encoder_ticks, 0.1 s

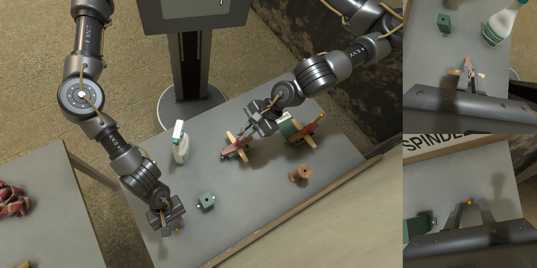R joints 79 14 -113 54 -37 -4 -68, 735 -162 753, 44 18 -88, 38 -93 0, 39. L joints 87 38 -98 116 -50 -8 -90, 493 99 891, 15 -51 -85, -96 -28 0, 9. Torso joints 702. Base. Camera 775 -99 1604, -39 8 -92, 16 99 2
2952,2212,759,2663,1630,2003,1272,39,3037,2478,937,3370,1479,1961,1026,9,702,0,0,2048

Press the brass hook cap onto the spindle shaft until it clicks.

2939,2182,753,2597,1637,2032,1256,39,3031,2475,933,3364,1480,1957,1020,0,701,0,0,2048
